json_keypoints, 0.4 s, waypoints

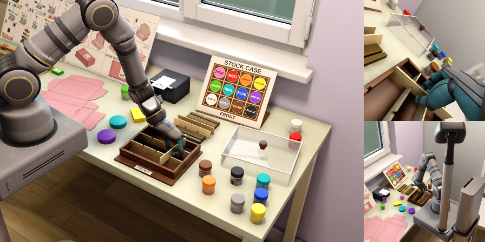R 396 -228 41, 0 -2 -100, 11 -99 2, 7, tips 12 30 104, 16 50 104, 2 50 104. Base. Camera -404 -874 894, 64 50 -58, 62 -78 2
{"arm": {"points": [396.0, -225.9, 160.9, 394.3, -214.4, 40.7, 397.1, -241.1, 41.1], "thumb": [12.2, 30.3, 103.6], "index": [15.6, 49.6, 104.5], "middle": [2.5, 49.9, 103.9]}, "base": [0.0, 0.0, 0.000]}

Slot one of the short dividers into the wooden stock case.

{"arm": {"points": [374.0, -232.6, 190.9, 372.2, -217.3, 70.9, 375.4, -247.4, 70.9], "thumb": [12.2, 27.9, 104.6], "index": [17.6, 50.9, 105.6], "middle": [2.6, 49.9, 104.3]}, "base": [0.1, 0.0, 0.000]}
